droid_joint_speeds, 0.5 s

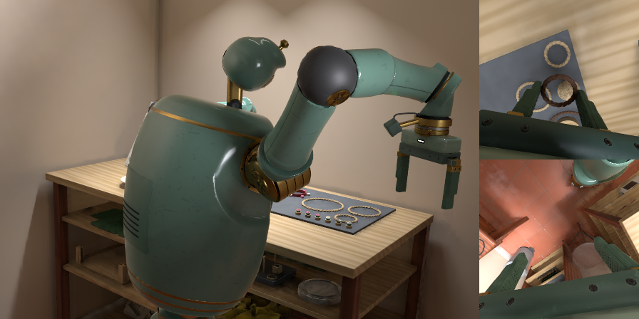R joints 38 136 -15 122 164 -98 42, 324 -422 278, 0 0 -100, 0 100 0, 110. L joints 118 89 -103 103 128 -113 43, 425 512 102, -1 0 -100, 14 99 0, 57. Torso joints 219. Base. Camera -491 -1164 565, 47 86 -22, 88 -47 5

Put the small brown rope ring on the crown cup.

[-0.01, 0.00, 0.00, 0.00, 0.00, 0.00, 0.00, 0.00, -0.01, 0.39, 0.11, 0.06, 0.01, -0.16, -0.24, 0.57, 0.000, 0.000, 0.000, -0.002]
